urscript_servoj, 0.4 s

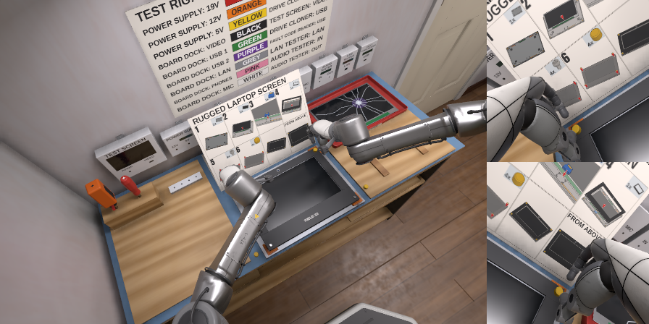R joints 85 44 -103 90 50 -49 88, 778 -139 861, 0 0 -100, 100 0 0, 12, tips 16 31 122, 18 71 124, 7 48 77, -11 45 68. L joints 62 46 -67 91 41 -65 66, 775 191 863, 0 0 -100, -100 -1 0, 13, tips 16 -30 122, 18 -72 123, 7 -47 77, -11 -44 69. Torso joints 680. Base. Camera 339 297 1726, 51 -17 -85, -46 -88 -10
servoj([1.4910, 0.7754, -1.8059, 1.5734, 0.8670, -0.8472, 1.5354]) # right
rq_move(225) # right
set_thumb([0.016, 0.031, 0.122]) # right
set_index([0.018, 0.071, 0.124]) # right
set_middle([0.007, 0.048, 0.077]) # right
set_ring([-0.011, 0.045, 0.068]) # right
servoj([1.0795, 0.7983, -1.1716, 1.5844, 0.7198, -1.1334, 1.1444]) # left
rq_move(224) # left
set_thumb([0.016, -0.030, 0.122]) # left
set_index([0.018, -0.072, 0.123]) # left
set_middle([0.007, -0.047, 0.077]) # left
set_ring([-0.011, -0.044, 0.069]) # left
set_torso([0.680])
set_base([0.000, 0.000, 0.0000])

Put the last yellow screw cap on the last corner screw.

servoj([1.4890, 0.9059, -1.7931, 1.8063, 0.7835, -0.9308, 1.6215]) # right
rq_move(224) # right
set_thumb([0.016, 0.031, 0.123]) # right
set_index([0.018, 0.070, 0.123]) # right
set_middle([0.007, 0.047, 0.081]) # right
set_ring([-0.011, 0.043, 0.071]) # right
servoj([1.0192, 0.9150, -1.1453, 1.8222, 0.6892, -1.2145, 1.2251]) # left
set_thumb([0.017, -0.030, 0.122]) # left
set_middle([0.007, -0.047, 0.080]) # left
set_ring([-0.011, -0.044, 0.070]) # left
set_base([0.000, 0.000, 0.0003])
